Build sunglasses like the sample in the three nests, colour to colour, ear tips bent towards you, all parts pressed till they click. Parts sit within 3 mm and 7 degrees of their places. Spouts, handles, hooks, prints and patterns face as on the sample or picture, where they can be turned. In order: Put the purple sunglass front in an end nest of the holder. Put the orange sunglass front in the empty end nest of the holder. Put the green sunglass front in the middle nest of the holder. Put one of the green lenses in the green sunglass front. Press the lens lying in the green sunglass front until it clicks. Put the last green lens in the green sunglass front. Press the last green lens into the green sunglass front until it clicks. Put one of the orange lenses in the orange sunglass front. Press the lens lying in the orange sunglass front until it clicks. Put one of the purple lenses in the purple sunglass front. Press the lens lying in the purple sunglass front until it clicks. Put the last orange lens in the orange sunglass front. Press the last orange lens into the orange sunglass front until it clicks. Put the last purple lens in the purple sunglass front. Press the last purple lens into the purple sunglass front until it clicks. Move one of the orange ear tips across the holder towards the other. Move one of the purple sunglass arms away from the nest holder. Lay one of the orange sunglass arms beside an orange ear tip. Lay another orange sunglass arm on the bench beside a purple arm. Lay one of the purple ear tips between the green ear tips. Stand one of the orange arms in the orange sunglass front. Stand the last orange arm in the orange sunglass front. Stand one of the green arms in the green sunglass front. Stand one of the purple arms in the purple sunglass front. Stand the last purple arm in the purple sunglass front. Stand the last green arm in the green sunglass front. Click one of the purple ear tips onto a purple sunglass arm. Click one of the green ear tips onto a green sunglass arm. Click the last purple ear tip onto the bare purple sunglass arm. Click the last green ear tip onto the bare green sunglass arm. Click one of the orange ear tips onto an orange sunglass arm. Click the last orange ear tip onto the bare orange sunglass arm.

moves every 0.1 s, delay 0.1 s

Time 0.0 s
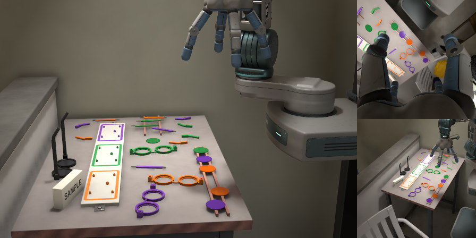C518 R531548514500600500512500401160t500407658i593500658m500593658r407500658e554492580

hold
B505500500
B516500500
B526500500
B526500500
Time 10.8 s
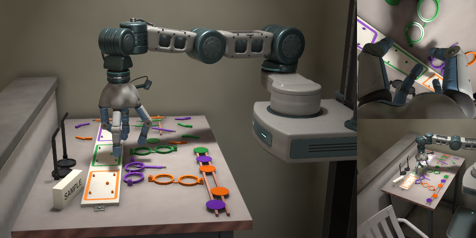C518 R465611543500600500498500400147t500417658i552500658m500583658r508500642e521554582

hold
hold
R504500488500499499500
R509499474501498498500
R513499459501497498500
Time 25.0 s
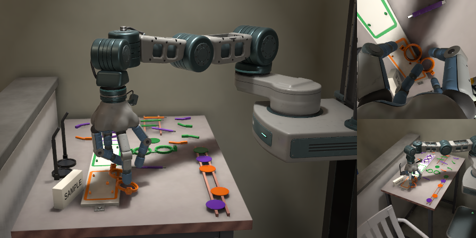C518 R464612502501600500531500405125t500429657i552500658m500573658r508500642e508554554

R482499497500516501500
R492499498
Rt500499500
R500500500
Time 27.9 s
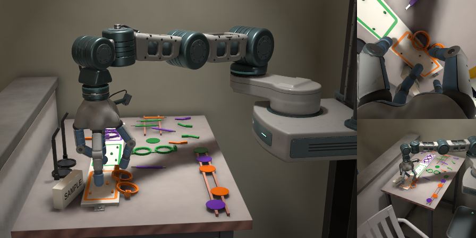C518 R457610501500600500512500401152t500415658i552500658m500586658r508500642e508552551

hold
hold
hold
hold
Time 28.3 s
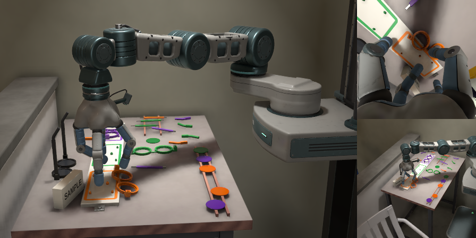C518 R457610501500600500512500401152t500415658i552500658m500586658r508500642e508553551

hold
hold
R507499501500497503500
R515497501501493507500e498528510
R523497504501489511500e480507501
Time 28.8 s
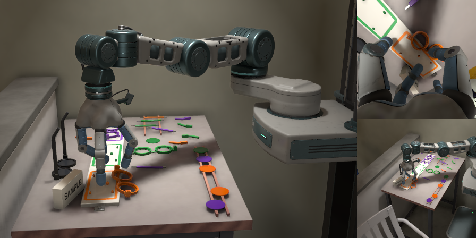C518 R460610501496600501516501401152t500415658i552500658m500586658r508500642e508561553

R527494504500487513500e481487491
R527495505499487514500e494493492
R522492506498488513500e506495496
R512490503497493508500e508494500
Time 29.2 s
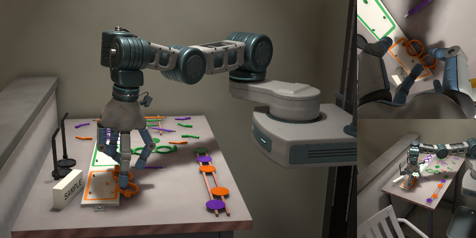C518 R469609502480598500530506405152t500415658i552500658m500586658r508500642e508563552

R504495500498497503500e504495500
Re500495499
Re499495498
Re498495498
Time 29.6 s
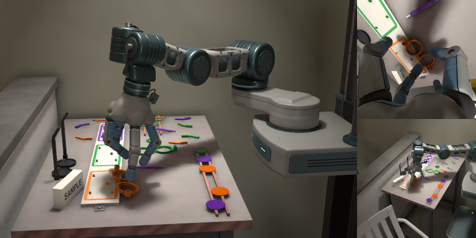C518 R470607502478597498533506406152t500415658i552500658m500586658r508500642e509563553

Re498495498
R501501500e498496498
Re498495498
Re498496498
Re498496498
Re498496498
Re498496498
Re498496498
Re498496498
Re499498499
Re499499499
R500500500500500500500
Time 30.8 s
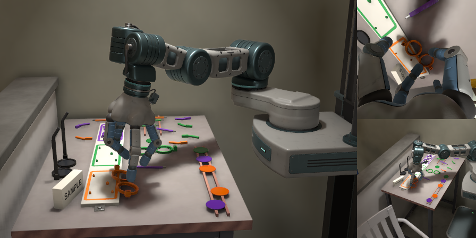C518 R470608502478598498533506406152t500415658i552500658m500586658r508500642e509563553

hold
hold
hold
R500505500501500498500
R499512500502500496500
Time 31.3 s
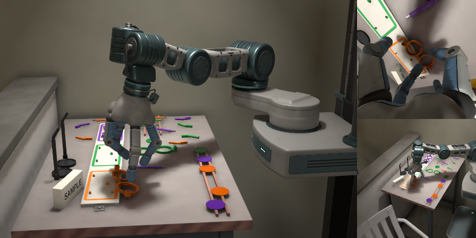C518 R470608502479598499533506406152t500415658i552500658m500586658r508500642e509563553

R498520499503500495500
R499523499503500495500
R499520499503501496500
R499516500502501497500
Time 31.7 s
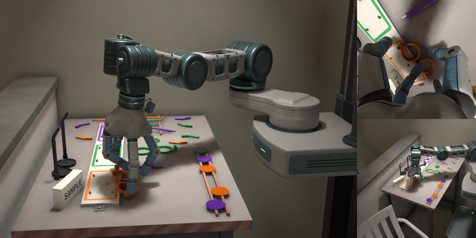C518 R470617502486599503533508406152t500415658i552500658m500586658r508500642e506567551

R499509500501500498500
hold
hold
R501500499
hold
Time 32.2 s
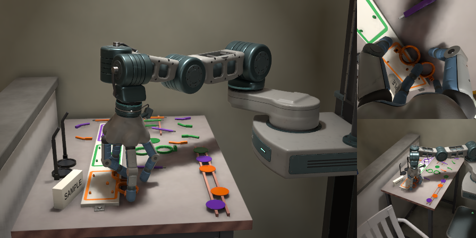C518 R470619502488599504533508406152t500415658i552500658m500586658r508500642e505568550

hold
Rt500509500m500497500r505500495
Rm500496500r505500494
Rt500509500
Rt500506500m500496500r503500495
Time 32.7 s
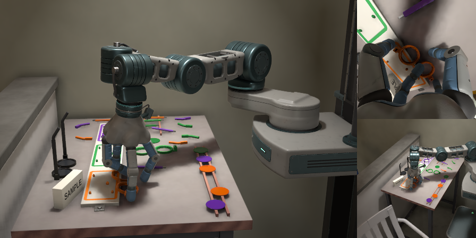C518 R470619502488599504533508406139t500424658i552500658m500582658r513500637e505568550

Rm500496500r502500496
Rm500496500r502500496
Rm500496500r502500496
Rm500496500r502500496
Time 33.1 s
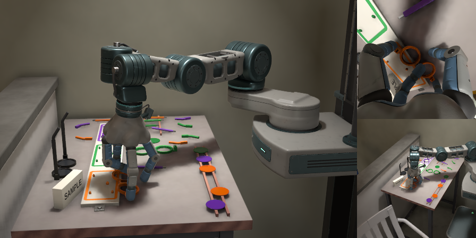C518 R470619502488599504533508406132t500427658i552500658m500578658r515500633e505568550

Rt500502500m500495500
Rt500502499m500494500
Rt500503499m500494500
Rt500504499m500492500
Rt500505501m500491501
R498495500500501500500e502497503
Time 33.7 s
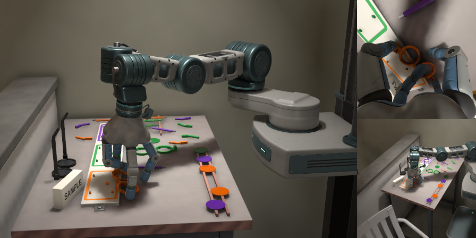C518 R470619502488599504533508406130t500427656i552500658m500576657r516500630e505568550

R494487500500503499500e500488503
R486484499499507497500e493481502
R475488498497513494500
R471495497496515493500
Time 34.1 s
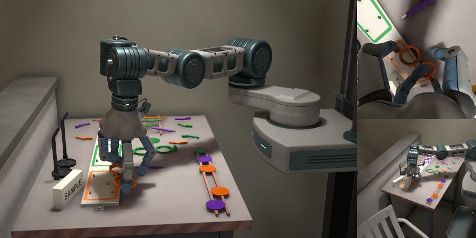C518 R466614502491600504526506404130t500426657i552500658m500576657r516500630e502561550

R475497498497513494500
R483498498498509496500
R490498499498505498500
R495499499
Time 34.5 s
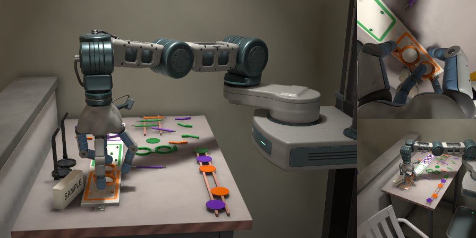C518 R457613501500600501510501401130t500426657i552500658m500576657r516500630e496557550

R498499500499501501500
hold
hold
hold
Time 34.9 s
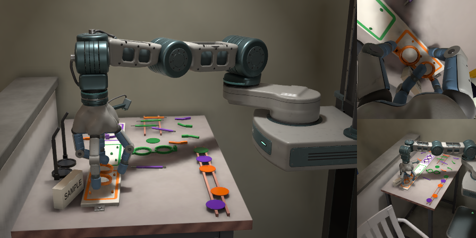C518 R456613500500600500509500400130t500426657i552500658m500576657r516500630e496557550

hold
R500507500
R500514500
R500514500
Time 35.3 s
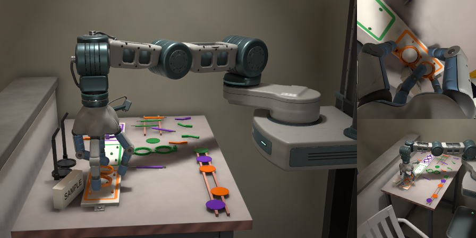C518 R456616500500600500509500400130t500426657i552500658m500576657r516500630e496560550

R500510500
R500507500
R500507500
hold
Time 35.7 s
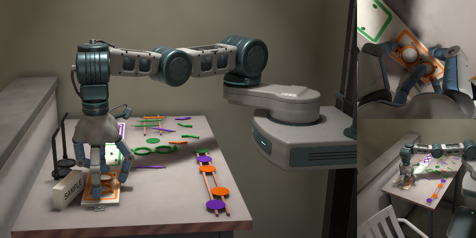C518 R456620500500600500509500400130t500426657i552500658m500576657r516500630e496564550

hold
hold
Rt500491500m500503500
Rm500503501
Rt500491500m500502501
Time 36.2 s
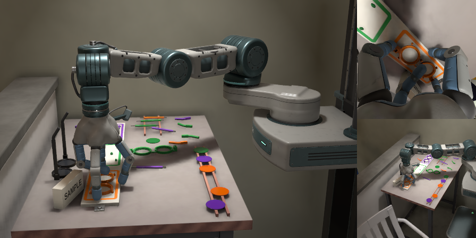C518 R456620500500600500509500400137t500420657i552500658m500577657r516500630e496564550

Rt500492500m500503501
Rt500492500m500505500
Rt500497499m500506499
Rt500501500m500509498
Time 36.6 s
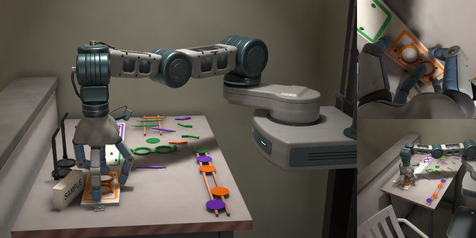C518 R456620500500600500509500400150t500411657i552500658m500581658r516500630e496564550

Rm500510498
Rm500507498
Ri499500499m500500501
Rm500496501
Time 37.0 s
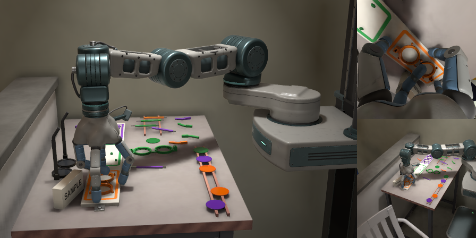C518 R456620500500600500509500400156t500414657i552500658m500589656r516500630e496564550

hold
hold
R500490500m500498500
R500481500
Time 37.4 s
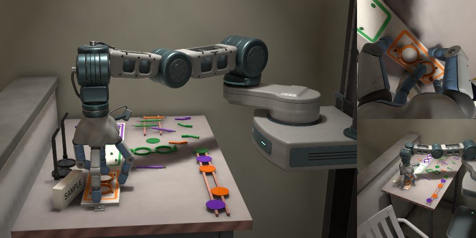C518 R456619500500600500509500400152t500414657i551500657m500585657r516500630e496563550

R500483500
Rt500501500
R500500500500500499500m500501500
hold
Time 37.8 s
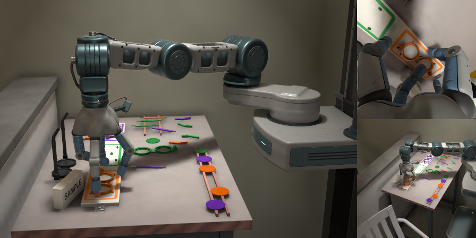C518 R456615500500600500509500400150t500415657i551500657m500584657r516500630e496558550

hold
hold
Rt500509500i497500500m500495500
hold
Rt500507500m500495500
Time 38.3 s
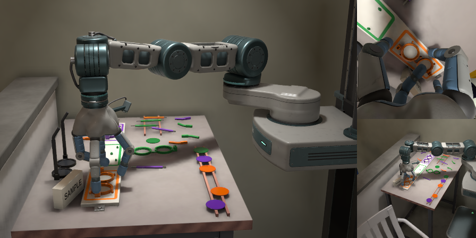C518 R456615500500600500509500400141t500422657i549500657m500582657r516500630e496558550

Rm500495500
hold
hold
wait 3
R503499507500505500500
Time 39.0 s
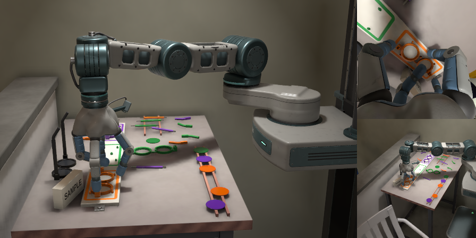C518 R456615500500600500509500400134t500423657i548500657m500577657r516500630e496558550

R507499515500511500500
R512498525500519500500
R516497532500524500500
R519497538500528500500
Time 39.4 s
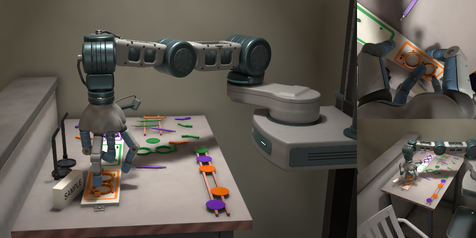C518 R461614509500600500485500401134t500423657i548500657m500577657r516500630e502558559

R521497541500530499500
R522497542500532499500
R522497542500532499500
R522497542500532499500
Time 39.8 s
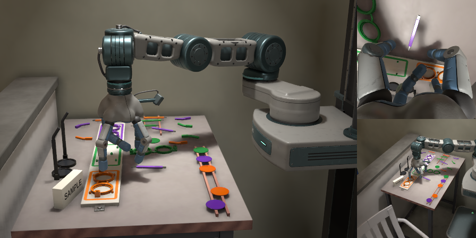C518 R470613527499600500444499417134t500423657i548500657m500577657r516500630e514557573

R521497542500531499500
R521497542500531499500
R522498542500532499500
R521498540500530499500
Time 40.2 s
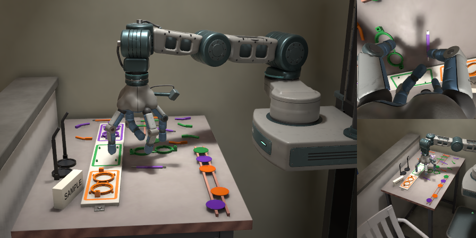C518 R478612544499600499413499451134t500423657i548500657m500577657r516500630e529556584

R518498536501527499500
R513498527501520499500
R509499518500513499500
R505499510500507499500
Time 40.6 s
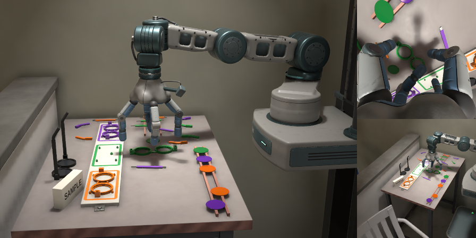C518 R484611555499600500402499479134t500423657i548500657m500577657r516500630e539555588

R502500505500504499500
R501500502
hold
hold
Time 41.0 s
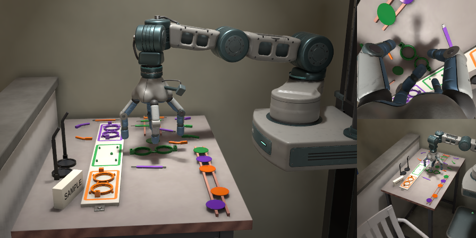C518 R485611557500600500402500483134t500423657i548500657m500577657r516500630e540554589

hold
hold
R500510500
R501520500
R501525500500499500500
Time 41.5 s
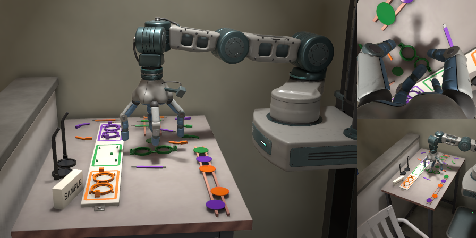C518 R485615557500600500402500482134t500423657i548500657m500577657r516500630e540558589

R501522500
R500514500500499500500
R500506500
hold
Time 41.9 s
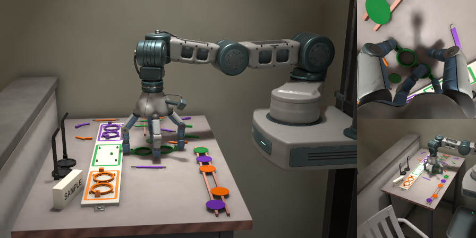C518 R485621557500600500402500481134t500423657i548500657m500577657r516500630e540565589

R500500500
hold
Rt500504500m500495500
hold
Rt500504500
Rt500505501i499500501m500493501
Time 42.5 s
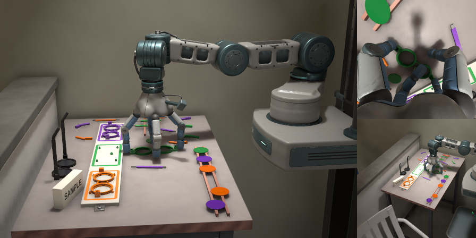C518 R485621557500600500402500481131t500425657i548500657m500576657r516500630e540565589

Rt500507500m500491501
Rt500509501m500488502
Rt500510501m500487501
Rt500510501
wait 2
R498490499500502500500
